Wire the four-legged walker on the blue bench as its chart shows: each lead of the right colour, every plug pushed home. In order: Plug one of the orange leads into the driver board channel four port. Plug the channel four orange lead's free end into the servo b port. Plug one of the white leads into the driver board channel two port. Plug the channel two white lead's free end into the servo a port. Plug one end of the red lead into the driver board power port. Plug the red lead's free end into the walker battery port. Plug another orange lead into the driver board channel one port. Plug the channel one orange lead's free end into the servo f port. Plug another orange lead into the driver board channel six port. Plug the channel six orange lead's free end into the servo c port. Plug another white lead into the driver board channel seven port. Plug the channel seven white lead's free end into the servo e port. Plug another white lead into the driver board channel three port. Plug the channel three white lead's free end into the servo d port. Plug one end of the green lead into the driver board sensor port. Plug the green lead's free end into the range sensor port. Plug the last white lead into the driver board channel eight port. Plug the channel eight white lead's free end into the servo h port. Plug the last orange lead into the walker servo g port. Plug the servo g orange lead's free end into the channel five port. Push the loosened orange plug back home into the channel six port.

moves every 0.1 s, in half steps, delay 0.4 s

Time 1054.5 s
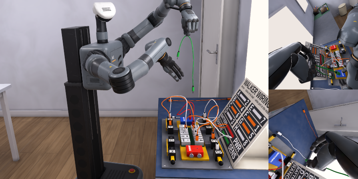C517 R556589582558575469527519594030t517523623i526570625m506570625r485570621e487565497 L569533580500600500470500595000t517462608i524450609m506455563r486457556e535514683

hold
hold
hold
hold
R518512489502500500500m500501500r500501500
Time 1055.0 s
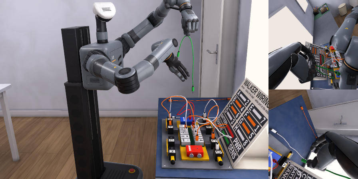C517 R564590583558575469527518594030t517523623i526570625m506570625r485570621e491567500 L569533580500600500470500595000t517462608i524450609m506455563r486457556e535514683

R535526479504498500500
R543538474504498498500
R541542476
R533538483
R524530489
R512516494500500500500
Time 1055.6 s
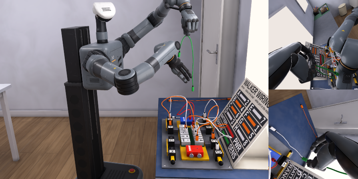C517 R568593581558576470527517595030t517523623i526570625m506571625r485571621e490569500 L569533580500600500470500595000t517462608i524450609m506455563r486457556e535514683

hold
hold
hold
hold
R500500502t500502500i500497500m500497500r500497500
